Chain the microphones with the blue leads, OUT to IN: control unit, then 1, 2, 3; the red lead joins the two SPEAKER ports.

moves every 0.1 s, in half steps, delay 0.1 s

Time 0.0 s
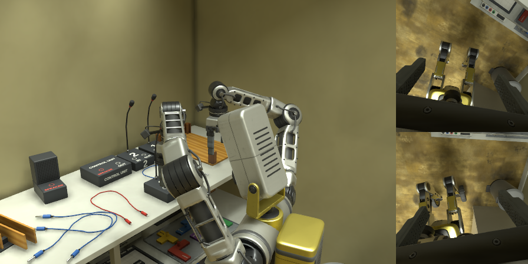C521 R517648602500600500542500591110e583621613 L480648542500600500542500591110e491611473

hold
R500498500 L500498500
R500490500e500490500 L500490500e500490500
R500478500e500478500 L500478500e500478500
R500468500e501468502 L500468500e500466500
R500462500e500460500 L500462500e500460500
R500454500e499456498 L500454500e501458502
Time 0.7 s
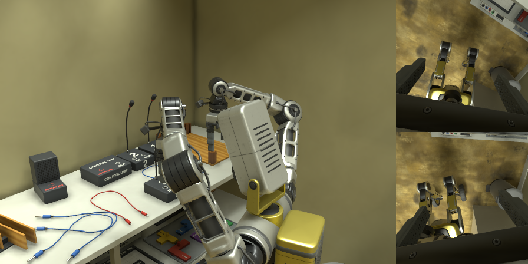C521 R517642602500600500542500591110e583615613 L480642542500600500542500591110e491604473

R500448500e498456497 L500448500e502458503
R500452500e499458498 L500452500e501460502
R500460500e500460500 L500460500e500460500
R500462500e500460500 L500462500e499460498
R500460500e500458500 L500458500e500460500
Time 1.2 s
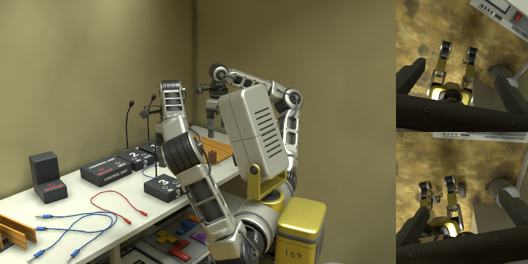C521 R517630602500600500542500591110e582603613 L480629542500600500542500591110e491593473

R500460500e500460500 L500460500e499460498
R500460500e500460500 L500462500e500460500
R500462500e500460500 L500462500e500460500
R500460500e500460500 L500460500e500460500
R500460500e500460500 L500462500e500460500
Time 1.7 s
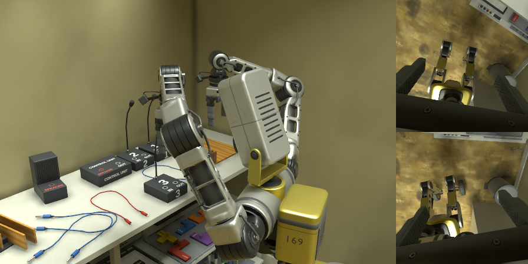C521 R517618602500600500542500591110e583592613 L480618542500600500542500591110e491582473

R500460500e500460500 L500460500e500460500
R500460500e500460500 L500458500e500460500
R500460500e500460500 L500460500e500460500
R500462500e500460500 L500462500e499460498
R500462500e500460500 L500462500e499460498
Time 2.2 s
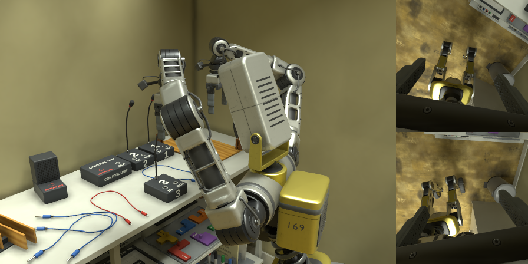C521 R517607602500600500542500591110e583581613 L480607542500600500542500591110e491571473

R500462500e501460502 L500462500e500460500
R500460500e500460500 L500460500e500460500
R500458500e500460500 L500458500e500460500
R500464500e501462502 L500462500e499460498
R500474500e504464505 L500474500e498460497
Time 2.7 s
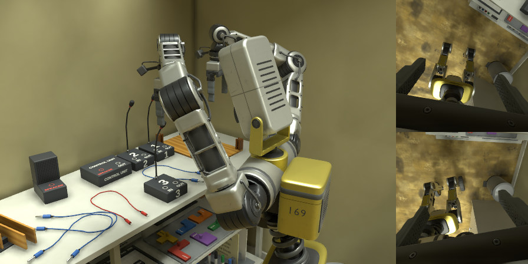C521 R517597602500600500542500591110e583572613 L480597542500600500542500591110e491562473

R500484500e502476503 L500484500e499474496
hold
hold
hold
hold
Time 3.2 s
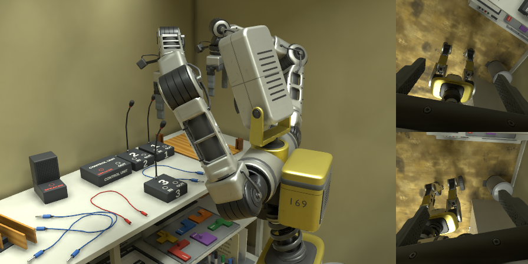C521 R517594602500600500542500591110e583567613 L480593542500600500542500591110e491556473

hold
B504500503
B513500511
B526500521
B538501531
L493502500 B548502539
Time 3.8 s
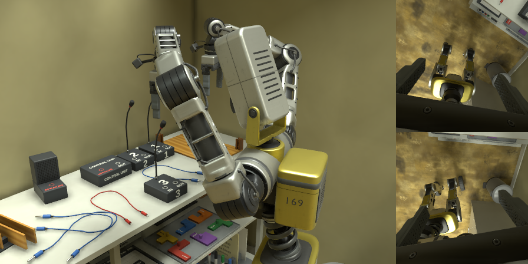C521 R507593603499600500538500592110e568567619 L472593541500600500538500592110e484556473

R494500499 B556502545
B561503549
B562503550
B561503550
B558503547
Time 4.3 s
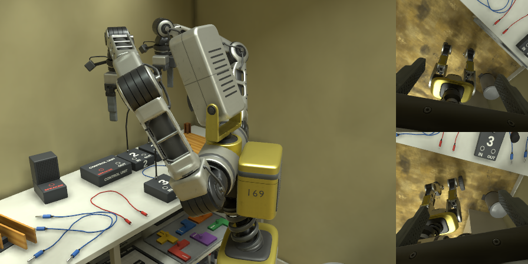C521 R465594603500600500523500597110e527567628 L441593537500600500523500597110e466556471

B551502542
B542501535
B531501526
B519501516
R506498501
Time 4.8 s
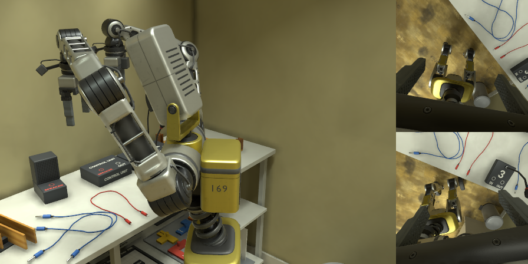C521 R428594597500600500508500600110e486567631 L413593528500600500508500600110e448556467

L504498502
hold
hold
hold
hold
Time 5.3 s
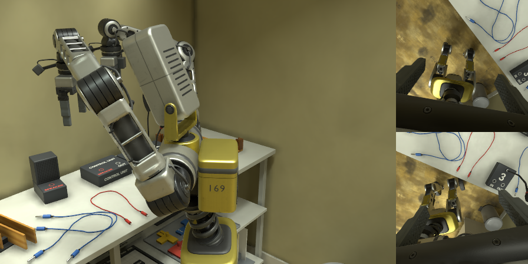C521 R426593597500600500507500600110e483567631 L412593527500600500507500600110e447556467

hold
hold
hold
hold
R500500503500502500500
R499502508500508503500
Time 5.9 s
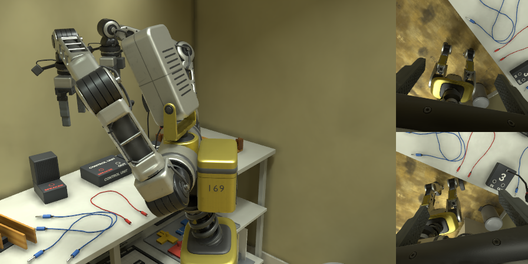C521 R426593597500600500507500600110e483567631 L412593527500600500507500600110e447556467

R497502517496514505500
R498504524495520506500
R495506531493528508500
R494508539493534510500
R493512545491540511500
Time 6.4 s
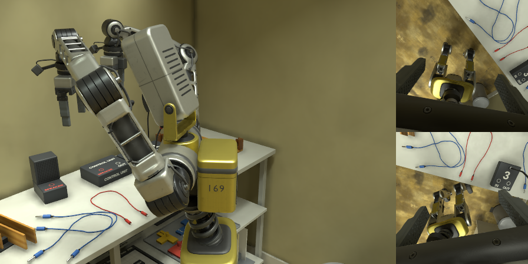C521 R425594603494600496526506596110e486570634 L412593527500600500507500600110e447556467

R492516550488546511500
R490522554484550512500
R490528557481554511500e532546534
R488532558478558511500e531550532
R484538553474560509500e525560534
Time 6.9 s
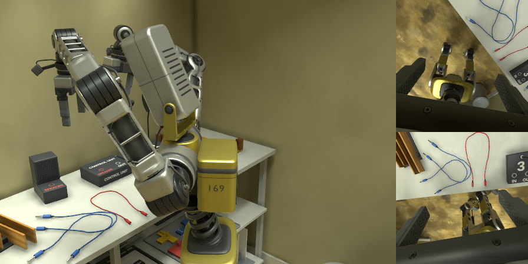C521 R422601619477597487569525568110e495583645 L412593527500600500507500600110e447556467

R479548550471560508500e519568536
R473554544468560506500
R466558532464560504500
R459564518462558503500
R451568504460556499500e482586523
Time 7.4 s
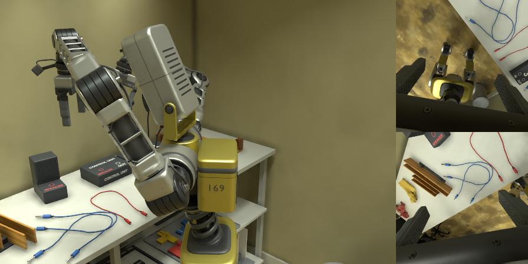C521 R415615629463589475590542515110e498599652 L412593527500600500507500600110e447556467

R443572487459550498500e476584518
R439572470462542495500e467574512
R439568458468530494500e464564504
R445568448474522494500e461550501 Le499498498
R448566442476516495500e460542499
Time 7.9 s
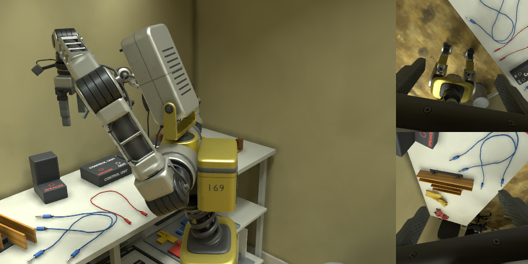C521 R400634622454580462588535467110e489621657 L412593527500600500507500600110e447556467

R451562432481512494500e456536497
R455558421481510494500e450532492
R460554411482506493500e450522492
R466552406485504493500e447518489
R470546401486502495500e445520486
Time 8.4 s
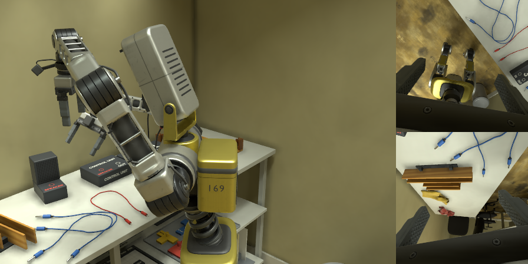C521 R387649601453575453585523453110e475630655 L413593526500600500507500600110e447556467

R497504510500500500500 L496502508
R498502501
R496504498499500498500
R499506498
hold
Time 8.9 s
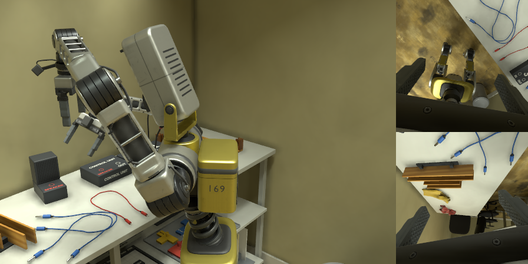C521 R387648602453575453584524452110e476630655 L412593527500600500507500600110e447557467

R498500504500500500500
R498492504
R501488504
R502486503
hold
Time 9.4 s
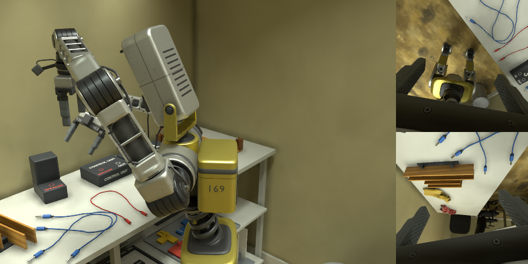C521 R387646603453575453584524452110e476630655 L412593527500600500507500600110e447557467

R502496499
hold
hold
hold
R500500500e504490502
Re508480504
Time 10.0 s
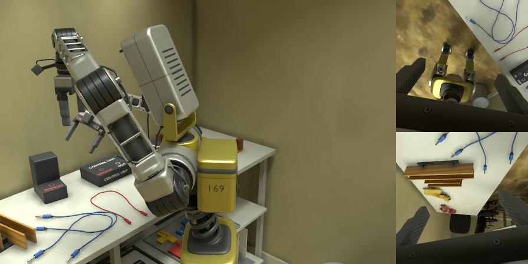C521 R387646603453575453584524452110e476630655 L412593527500600500507500600110e447557467

Re508478504
Re508482504
Re505484504
Re504484502
Re506482501 Le499498498
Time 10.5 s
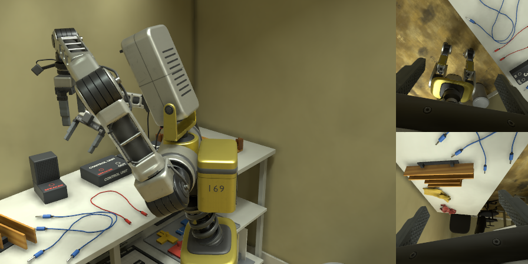C521 R387646603453575453584524452110e477624656 L412593527500600500507500600110e447556467

hold
Re503486500 Le500504500
hold
Re504484499 Le500502500
hold
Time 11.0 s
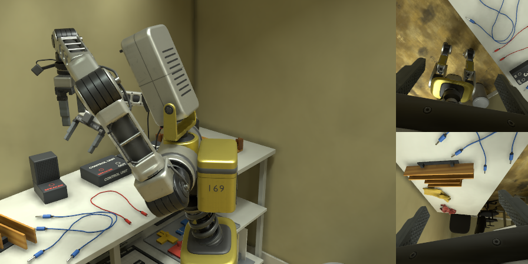C521 R387646603452574453584524452110e478621656 L412593527500600500507500600110e446557467

Re503486498
hold
Re503484498
hold
Re503482498
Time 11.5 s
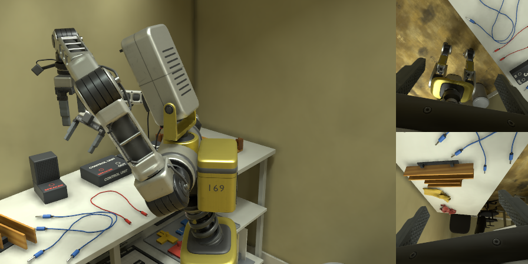C521 R387646603453575453584523452110e479617656 L412593527500600500507500600110e446556467

hold
Re502478496
hold
Re506480498
Re505472496
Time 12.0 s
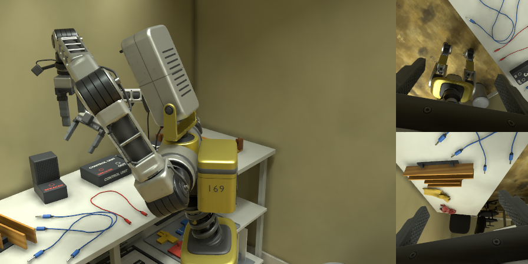C521 R387646602453575453584523452110e480611655 L412593527500600500507500600110e446557467

Re505474496
hold
hold
hold
R502510489499500498460
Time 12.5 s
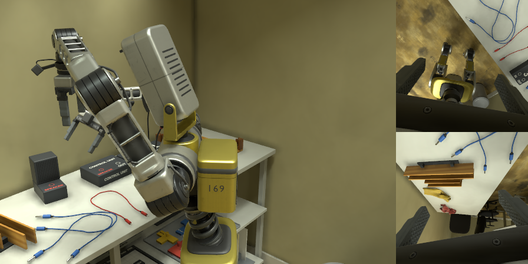C521 R387646603452574453584524452110e481608655 L412593527500600500507500600110e446557467

R504520475500500497460
R507536455499498496460e482506499
R508548440498498494465e472512498
R510558429497498492500e458512493
R511562420497496492500e451508491
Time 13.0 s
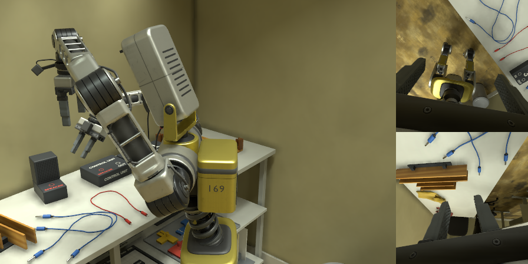C521 R389653593456576452586520452035e476609654 L412593527500600500507500600110e446557467

R513564419497496492500e446510487
R512564422497498492500e444504484
R510562426497498492500
R510560429497496492500
R511560430497496492500e438514473
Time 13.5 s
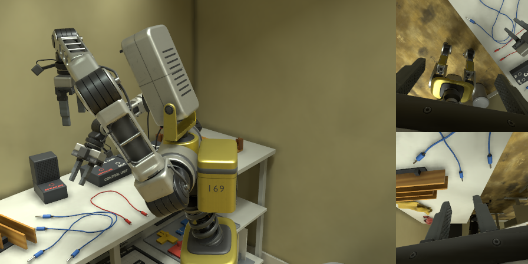C521 R392671572463578449588512454035e461610650 L412593527500600500507500600110e446557467

R509560431497498492500e438520469
R509558434498498494500
R510556439498498494500
R509556441498498494500
R507556445496498495500
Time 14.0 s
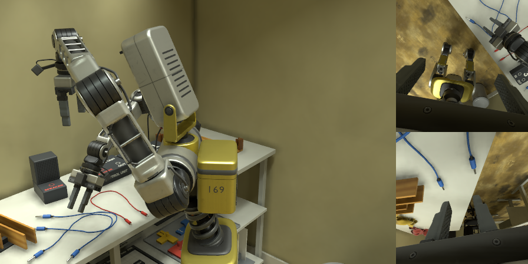C521 R395688552470579446590505457035e440616638 L412593527500600500507500600110e447557467

R506556451496500495500
R507554458499500496500
R505544469
R503532483499500498500
R501516494
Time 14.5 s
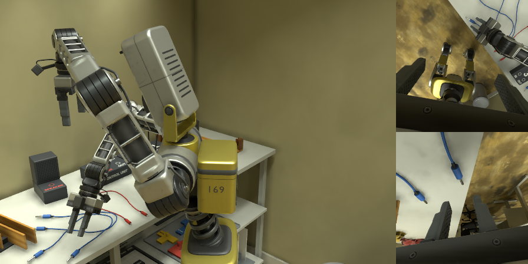C521 R396702541474579445591501458035e433625631 L412593527500600500507500600110e447557467

hold
R500500500
hold
R500502500500498500500
R498512501
R497522500500496500500e494506492
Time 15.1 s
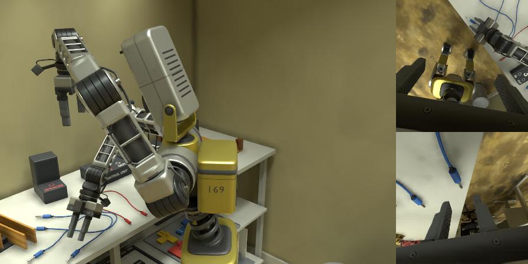C521 R396704540474579444591500458035e432627630 L412593527500600500507500600110e447557467

R499536498500494500500e491510487
R498546501500494500500e491514487
R497550502500494500500e490522483
R497548502500494500500e489520481
R498538501500494500500
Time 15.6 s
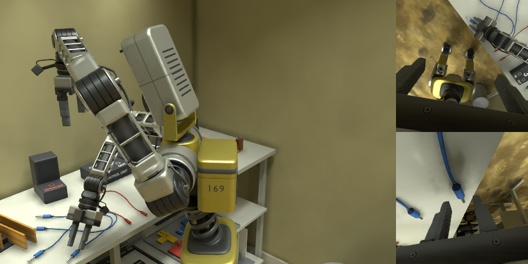C521 R396714540477579443593500463035e430630627 L412593527500600500507500600110e446557467

R500528500500496500500
R498514501
hold
hold
R500508500
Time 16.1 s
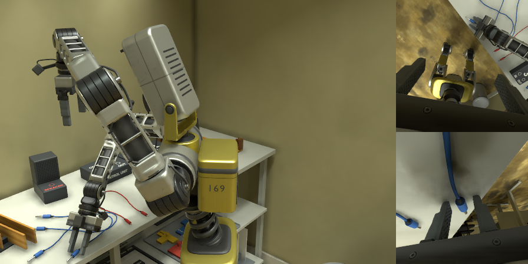C521 R395719540478578442594500465035e429631625 L412593527500600500507500600110e446557467

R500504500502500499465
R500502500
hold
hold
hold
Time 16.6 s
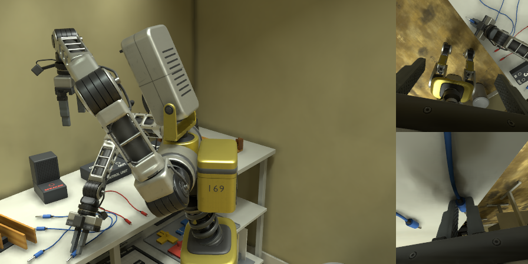C521 R395719540479579442594500465013e429631625 L412593527500600500507500600110e446557467

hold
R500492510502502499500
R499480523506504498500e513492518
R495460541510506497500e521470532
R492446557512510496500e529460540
